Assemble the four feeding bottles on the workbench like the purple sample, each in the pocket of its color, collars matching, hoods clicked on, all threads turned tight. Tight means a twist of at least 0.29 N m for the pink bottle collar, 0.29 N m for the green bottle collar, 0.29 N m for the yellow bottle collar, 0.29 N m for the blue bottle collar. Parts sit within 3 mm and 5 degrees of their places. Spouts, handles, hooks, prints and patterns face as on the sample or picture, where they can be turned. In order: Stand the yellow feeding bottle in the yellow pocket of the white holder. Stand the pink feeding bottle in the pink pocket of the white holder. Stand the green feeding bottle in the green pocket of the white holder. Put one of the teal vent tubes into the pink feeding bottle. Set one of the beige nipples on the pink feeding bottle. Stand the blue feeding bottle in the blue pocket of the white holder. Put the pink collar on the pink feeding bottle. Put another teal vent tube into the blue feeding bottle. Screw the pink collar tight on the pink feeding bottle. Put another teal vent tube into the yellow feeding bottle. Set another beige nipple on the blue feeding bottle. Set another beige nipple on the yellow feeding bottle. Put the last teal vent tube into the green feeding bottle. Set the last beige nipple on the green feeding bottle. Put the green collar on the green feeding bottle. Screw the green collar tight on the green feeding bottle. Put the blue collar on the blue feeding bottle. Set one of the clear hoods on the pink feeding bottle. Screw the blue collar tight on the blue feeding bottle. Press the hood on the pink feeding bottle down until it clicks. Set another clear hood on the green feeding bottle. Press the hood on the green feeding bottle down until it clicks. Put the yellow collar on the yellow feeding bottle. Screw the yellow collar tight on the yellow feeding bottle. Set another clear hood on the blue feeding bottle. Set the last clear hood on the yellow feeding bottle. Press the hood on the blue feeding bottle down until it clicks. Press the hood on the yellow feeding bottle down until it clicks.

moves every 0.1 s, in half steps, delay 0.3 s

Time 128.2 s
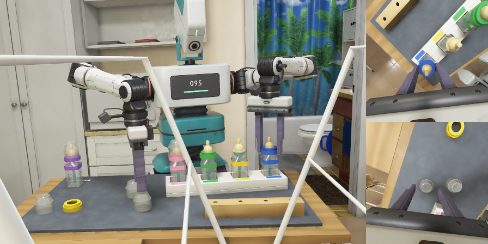C511 R465589482500600500479500598070e416512538 L565579515500600500418500557052e613516573

R502552498 L500504500500424500500
R500542500 L500500500500402500500e501488504
R498526500500500500486 L500498500498390500500
R498514500 L500498500498384498500
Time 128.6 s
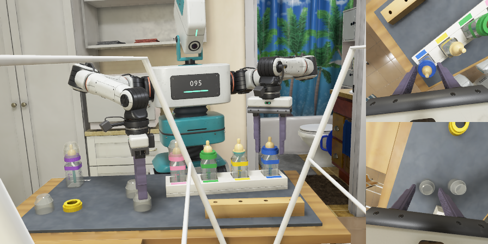C511 R466598481500600500479500598070e417516537 L565580515500600501404500529063e613517573

R500508500500500500478 L502500500500382500500e498490500
L500500500500384500500
L500500500500384500500e496488501
L500500500500384500500
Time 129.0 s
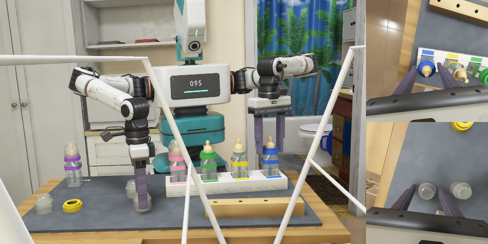C511 R465602481500600500479500598058e417517536 L565579515500600500416500446063e613514573

L500498500500384500500e496488501
L500500500500384500500
L500500500500384500500e496486503
L500500500500384500500
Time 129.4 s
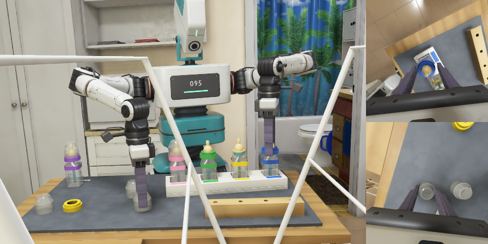C511 R465602481500600500479499598049e417517536 L565579515500600500488500401063e612512574

L500500500500384500500e496484503
L500500500500384500500
L500500500500384500500
L500502500500384500500e494484503
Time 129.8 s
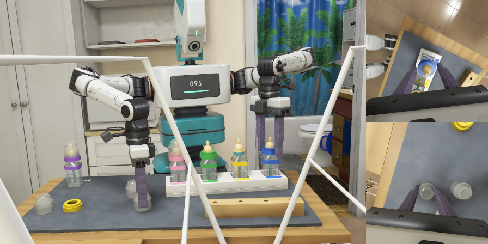C511 R465602482500600500479499598049e417517536 L565579515500600500561500420063e611510574

L500500500500384500500
L500498500500392500500
L500500500500408500485e497486504
L500500500500446500500
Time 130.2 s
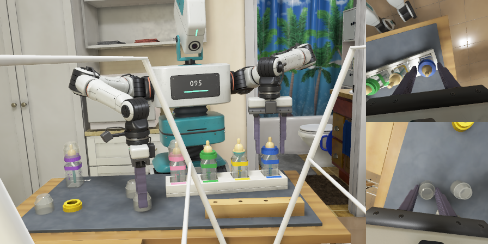C511 R465602482500600500479499598049e417517536 L565579515501600500600499496063e610506574

L498500500500482500500
hold
hold
hold
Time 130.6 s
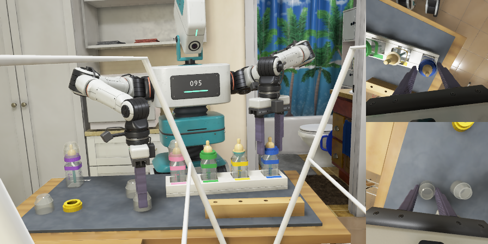C511 R465602481500600500479500598049e417517536 L565579515500600500587499549063e609504575

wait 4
L500498502
hold
hold
hold
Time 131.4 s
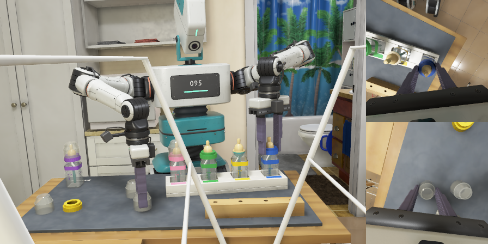C511 R465602482500600500479499598049e417517536 L565579515501600500587499549052e609504575

R504484501 L500500500500536500500
R511466505 L500500500500574500500
R526440515500496500500 L500500502500594502500e506512499
R540420525500494500500 L500500502500604502500
R553406533500492500500 L500500502500608500500
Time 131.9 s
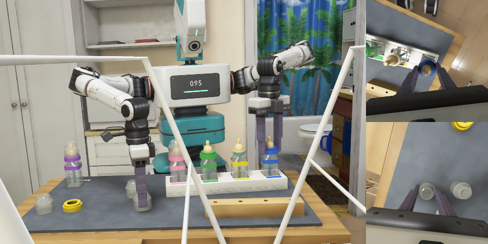C511 R466601482500600500479499598049e417517536 L565579515501600500592499539052e610504575

R559402537500492500500 L500500500500608500500e502508498
R559402537500492500500 L500500500500608500500
R559404537500490500500 L500500500500608500500
R564408540502490500500 L500502500500608500500
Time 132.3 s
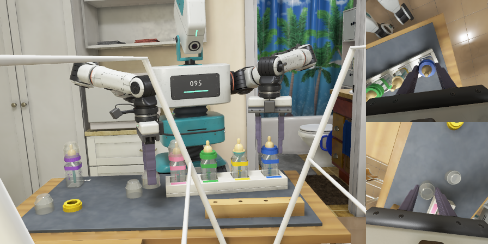C511 R474584487500600500475500597049e419509537 L565579515500600500594500465052e611508574

R573420545502490500500e549454508 L500500500500608500500e502508498
R585448551500488500500 L500500500498608500500
R594476558500486500500 L500500500498608500500
R594500558502486500500 L500500498500608500500e502508500
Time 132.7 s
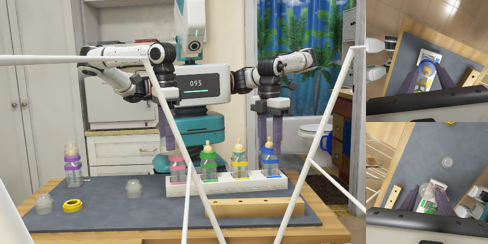C511 R487563495500600500469500595049e426499539 L565579515500600501538501408052e612511574

R588512553502488500500 L500500498500606500500
R562518538500490498500 L500500498498600500500
R537516523500494498500 L500500498498586500500e504506501
R515510508 L500500498498550500500
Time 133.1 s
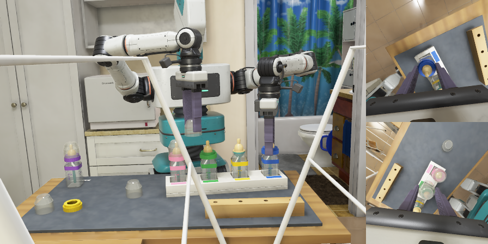C511 R507556507499600500459500591049e440493539 L565579515500600501458501409052e612513573

R504504501
L498500498500502500500
hold
hold
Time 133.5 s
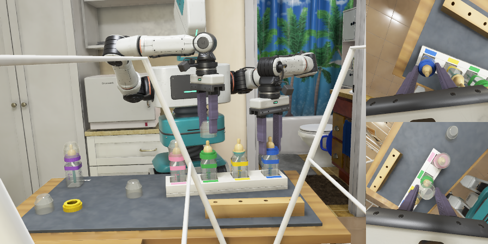C511 R517559513500600500455500589049e446494538 L565579515501600500414501448052e613514573

L500500500498510502490
L500500500498518502500
L500500500498520502500
L498498498500520500500
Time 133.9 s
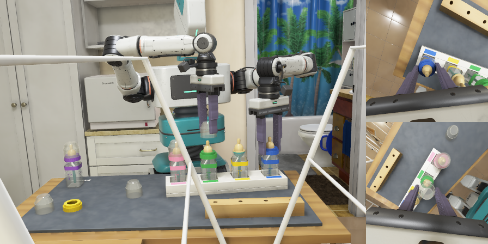C511 R517559513500600500455500589049e446494538 L565580515501600501414501449052e612514573

L498498498500520500500
L500500500500520502500
L500500500498520502500
L498500500498522500500
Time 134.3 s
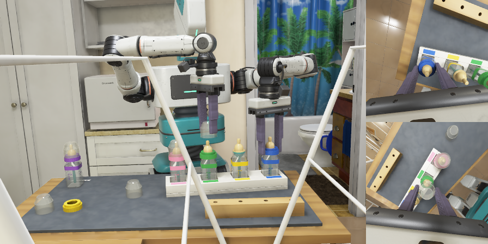C511 R517559513500600500455500589049e446494538 L565580515501600500407501462052e613515573

L498500498500522500500
L498500498500520502500
L500500498500520502500e503496504
L498500500498520502500
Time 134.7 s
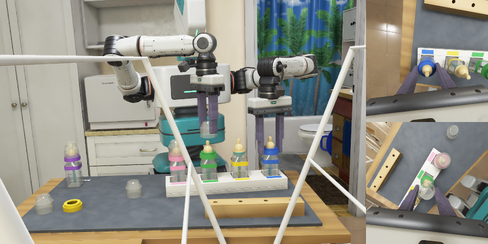C511 R517559513500600500455500589049e446494538 L566580515501600500403501477052e613515573

L498500500498520502500
L498500498500522502500
L498500498500518502500
L498500498500512502500
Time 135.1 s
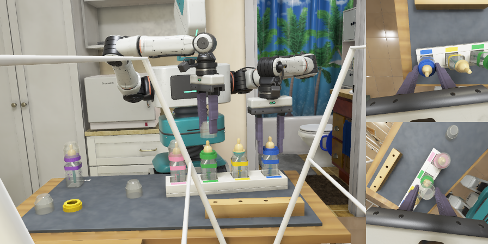C511 R517559513500600500455500589049e446494538 L566580515501600500400501492052e613515573

L500500500500498500500
L500500500500496500500
hold
hold
